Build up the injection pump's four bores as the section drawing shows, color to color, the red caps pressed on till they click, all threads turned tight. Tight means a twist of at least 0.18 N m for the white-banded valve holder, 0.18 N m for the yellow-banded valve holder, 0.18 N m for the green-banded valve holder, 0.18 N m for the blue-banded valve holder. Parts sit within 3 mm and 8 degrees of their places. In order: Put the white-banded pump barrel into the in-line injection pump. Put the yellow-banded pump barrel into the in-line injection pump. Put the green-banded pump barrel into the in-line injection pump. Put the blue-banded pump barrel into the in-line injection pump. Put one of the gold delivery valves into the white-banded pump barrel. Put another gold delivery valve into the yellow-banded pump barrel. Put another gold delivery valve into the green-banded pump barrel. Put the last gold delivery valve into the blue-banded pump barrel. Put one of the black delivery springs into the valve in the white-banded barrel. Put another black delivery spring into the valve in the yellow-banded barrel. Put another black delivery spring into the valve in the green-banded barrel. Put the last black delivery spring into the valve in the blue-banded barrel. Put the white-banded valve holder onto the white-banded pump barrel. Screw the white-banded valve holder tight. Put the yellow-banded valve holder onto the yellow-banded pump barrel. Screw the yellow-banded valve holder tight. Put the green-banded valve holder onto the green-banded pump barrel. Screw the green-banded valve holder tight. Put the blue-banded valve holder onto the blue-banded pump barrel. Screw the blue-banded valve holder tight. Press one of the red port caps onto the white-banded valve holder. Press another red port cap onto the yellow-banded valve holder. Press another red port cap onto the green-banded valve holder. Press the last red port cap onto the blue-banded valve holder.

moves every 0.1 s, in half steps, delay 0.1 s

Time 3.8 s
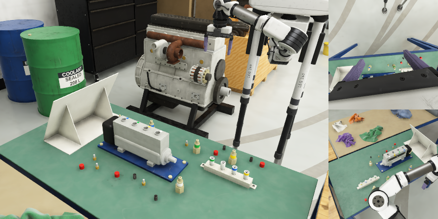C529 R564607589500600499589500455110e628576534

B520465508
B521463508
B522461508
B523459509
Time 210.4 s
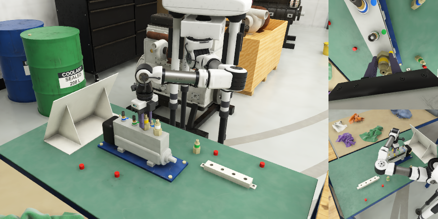C529 R482658498500600500580500560032e571608508

R504500500500608500500
R504500500500608500500e498516499
R503500499500606500500
R503500499500606500500
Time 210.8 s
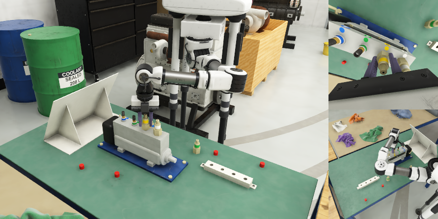C529 R483658499500600500599500484032e571611507

R503500499499606502500
R503500499499600502500
R503500499500562500500
R502500501500522500500
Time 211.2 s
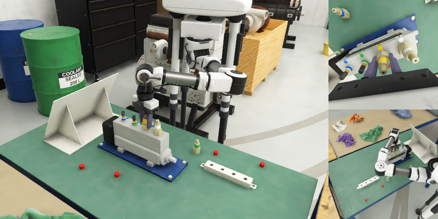C529 R483658498500600500562500421032e571612507

hold
hold
R502502501500500500512
hold
hold
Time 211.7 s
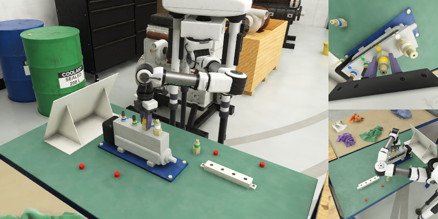C529 R483658498500600499558500418032e571612507

hold
R500500500
hold
R498500499500492500500
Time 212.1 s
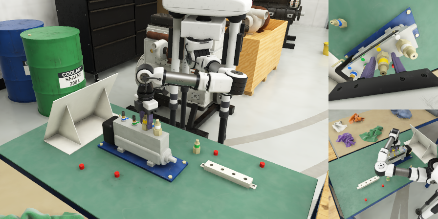C529 R483658498500600500558500419044e571612507

R498500499500454500500
R498500499500414500500
R498500499500396500500
R500500500502394501500e500500500
